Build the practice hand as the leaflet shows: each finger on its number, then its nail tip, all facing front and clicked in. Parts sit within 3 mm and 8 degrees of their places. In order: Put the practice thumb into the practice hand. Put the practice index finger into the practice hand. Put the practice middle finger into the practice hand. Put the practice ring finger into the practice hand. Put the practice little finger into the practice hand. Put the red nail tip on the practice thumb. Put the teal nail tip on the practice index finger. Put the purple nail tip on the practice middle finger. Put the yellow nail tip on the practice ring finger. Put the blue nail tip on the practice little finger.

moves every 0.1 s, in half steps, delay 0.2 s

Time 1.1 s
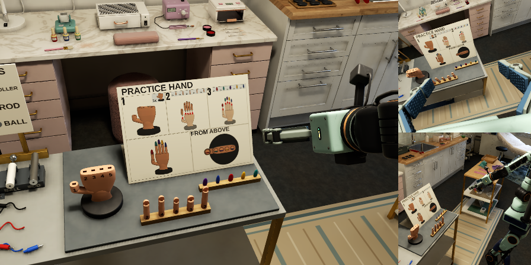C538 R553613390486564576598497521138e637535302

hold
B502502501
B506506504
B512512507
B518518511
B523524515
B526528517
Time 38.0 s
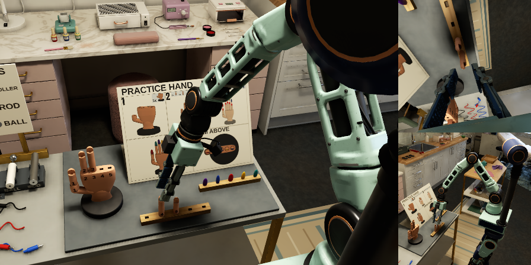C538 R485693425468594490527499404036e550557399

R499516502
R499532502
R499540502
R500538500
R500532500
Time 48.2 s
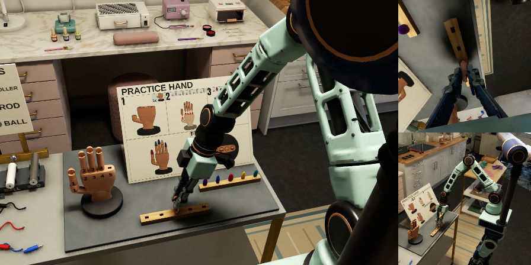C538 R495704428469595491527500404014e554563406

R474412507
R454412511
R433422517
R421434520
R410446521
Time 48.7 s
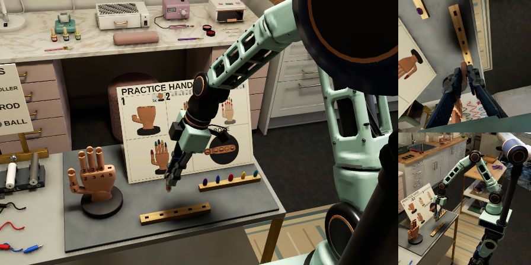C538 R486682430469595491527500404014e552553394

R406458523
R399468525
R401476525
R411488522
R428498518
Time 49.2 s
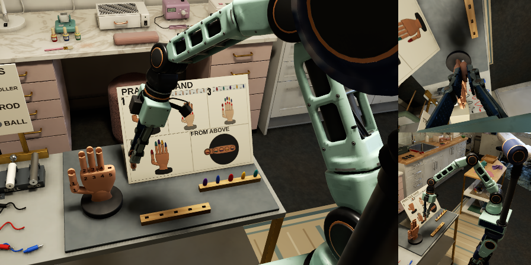C538 R461671436470595490528499404014e539559395

R451508512
R474512507
R487508503
hold
hold
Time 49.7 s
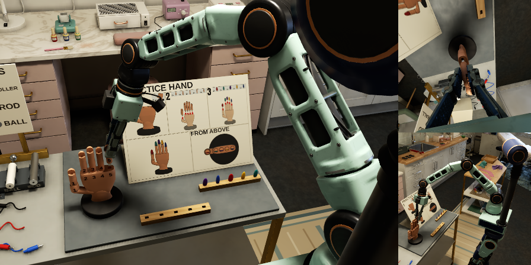C538 R449673439469595491527499404014e531566397

hold
R502508501
R502516501
R503522500
R503520500
R503522500
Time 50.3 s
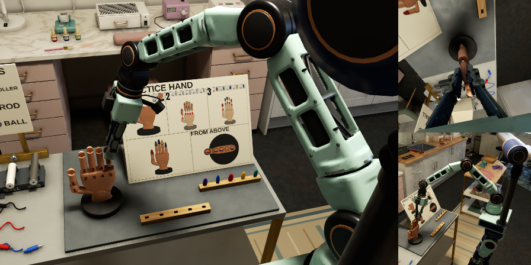C538 R449675440469595491527500404014e531567398

R502524501
R502522501
R504522501
hold
R503520500
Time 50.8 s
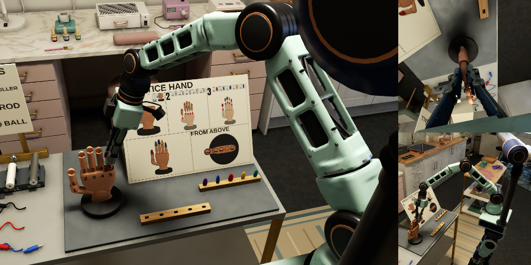C538 R449678439468594491527500404014e531568400

R502510501
R500498500
R500496500
hold
hold
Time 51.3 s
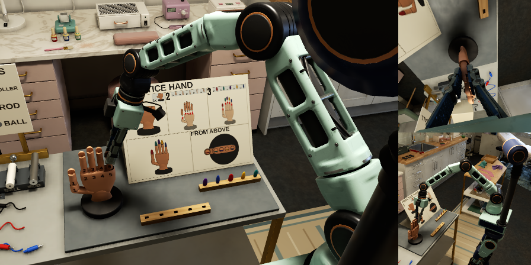C538 R449678439469595491527500404014e531568399

R502496501500500500510
hold
hold
R501500498
R501492498
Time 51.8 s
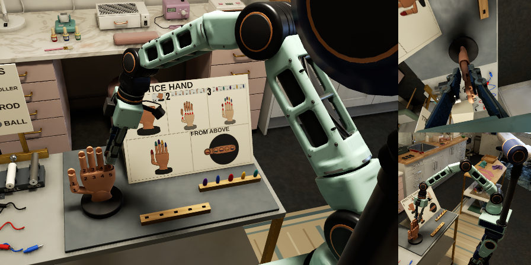C538 R449678440469595491527500404025e531567399

R503472500
R516454503
R535444508
R559452513498500499500
R584470521500500497500
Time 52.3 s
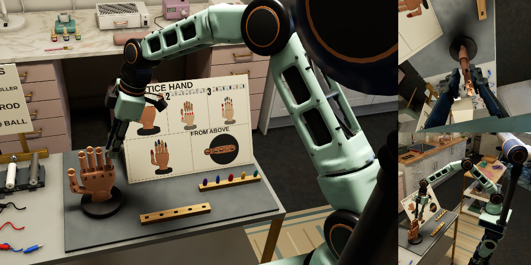C538 R453669440469595491527500404025e535563397

R599494525
R605512527500500497500e545480499
R605526527499500494500
R599532522
R597538524501498496500
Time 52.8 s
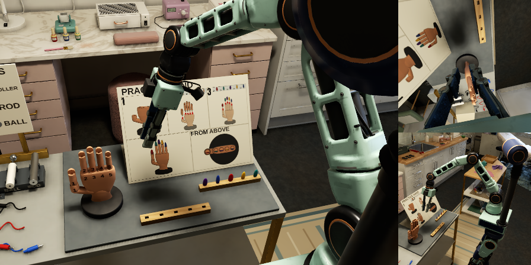C538 R479668447471595492527500404025e548556395

R599544525501500496500
R594546521501500496500
R596550522501500496500
R593550523501500496500
R593554523501500496500
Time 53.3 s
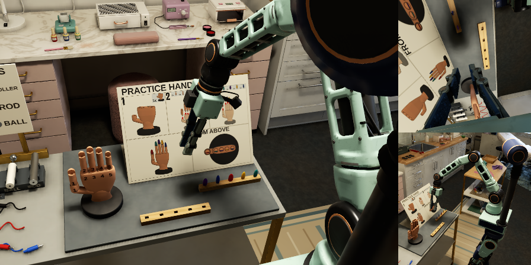C538 R505679452474596492528500404025e558556400

R590556523501500496500
R590560523501500496500
R581558521
R565548515
R548540511
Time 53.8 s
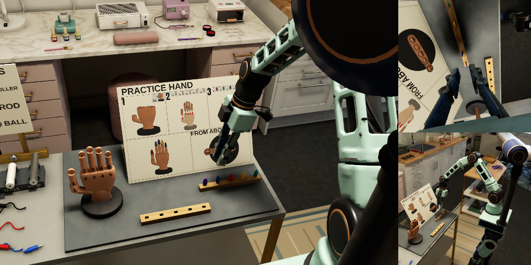C538 R528695458477597492528499404025e568563408

R529530506
R513518503
R506508502
R502502501
hold
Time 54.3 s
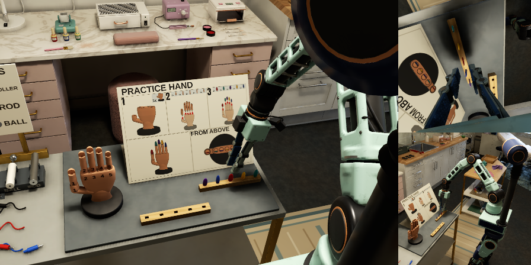C538 R536702460477597493528499404025e572567412

hold
R500522500
R500542500
R498544499
R500530500
R501514498
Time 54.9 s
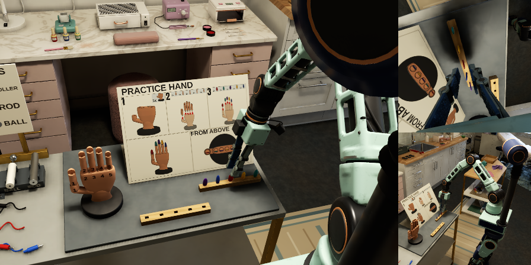C538 R536708460477597493528499404025e572571415

hold
hold
R498500499501500498476
hold
hold
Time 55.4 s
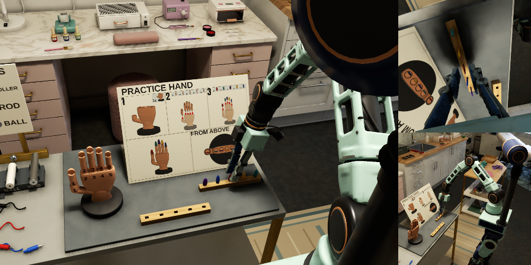C538 R536710460477597493528500404024e571572416

hold
hold
hold
hold
hold
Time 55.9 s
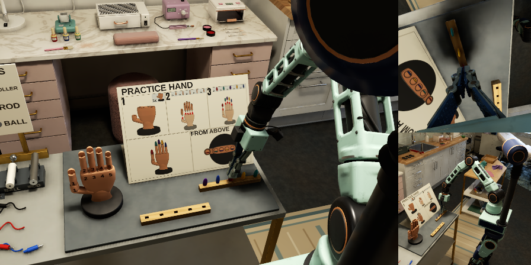C538 R536710460478597493528500404001e571572416

R500482500
R500460500e495474481
R493438496e492460470
R481424492e488454461
R462418484e480452455
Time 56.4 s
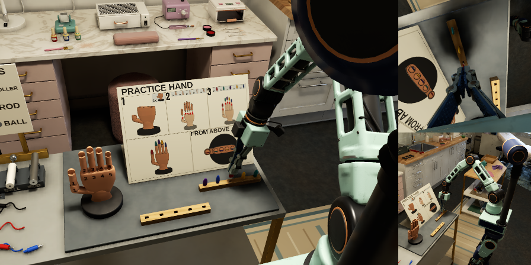C538 R535703460478597494528500404001e571566412

R444420477e474454453
R429426472e469460456
R420432468e465466458
R417444465
R414450465
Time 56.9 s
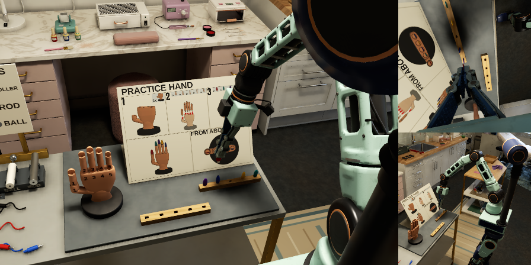C538 R520682453478597494528500404001e563554399

R410454467499500502500
R404456465
R404462465
R404466465
R403470466
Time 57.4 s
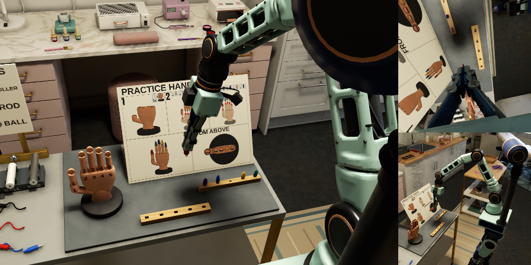C538 R495669444478597493528500404001e554550391

R402472465
R399476465
R399478468
R398482470
R397484471
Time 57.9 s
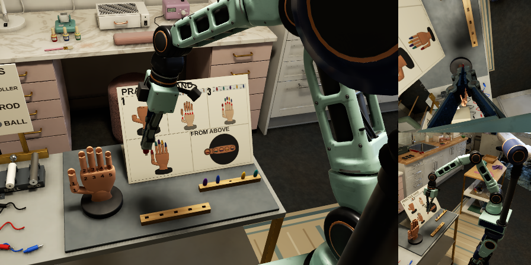C538 R468662435478597493527499404001e542553388

R398490472
R394494477
R393502481
R397510490
R413520501
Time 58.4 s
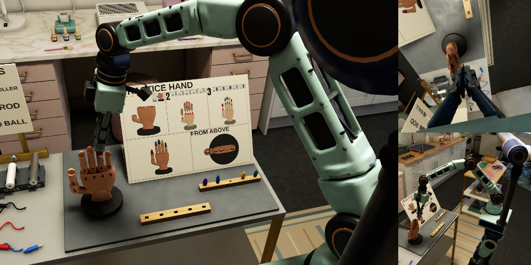C538 R440660428478597493528499404001e525563389

R434526510
R460524516
R482520519
R493512512
hold
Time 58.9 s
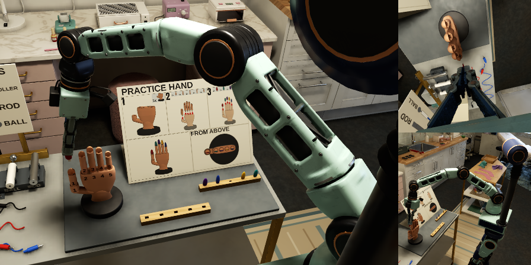C538 R424666431478597493528499404001e514577392

hold
hold
R500512500498500499500
R501524498
R501532498497500500500
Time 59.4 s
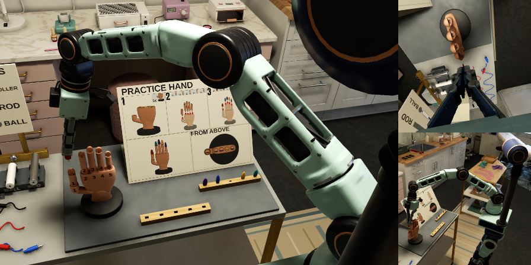C538 R424667431478597493527499404001e513578392

R503530500497500500500
R502526501
R499522502
R499518502
R499520502
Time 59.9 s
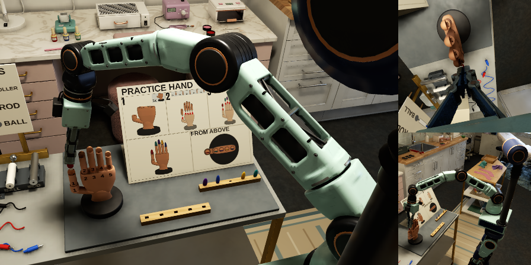C538 R424674431478597491528497404001e512581394

R500520500
R500518500
R502516501
R504516501
R504520501
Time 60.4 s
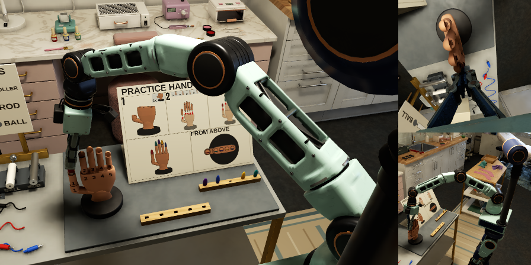C538 R424678431477597492528498404001e512583395

R504520501
R503518500
R501510498
R501504498
R501498498
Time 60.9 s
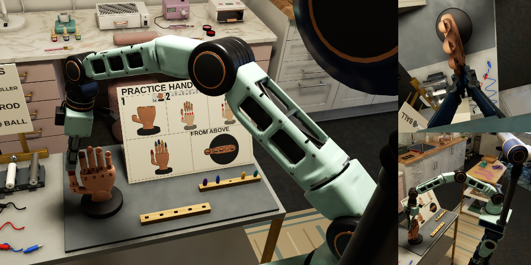C538 R424680431477597492527498404001e512583395

R501496498
R501496498498500499500
hold
hold
R501496498500500500518
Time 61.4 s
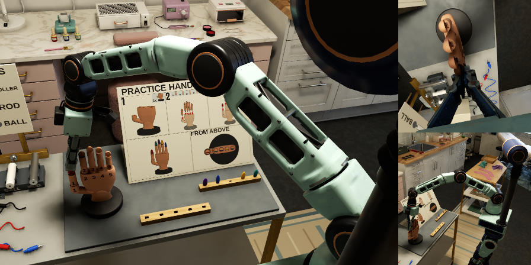C538 R424680431478597491527497404001e511583395

hold
hold
hold
R499498502
R500482500
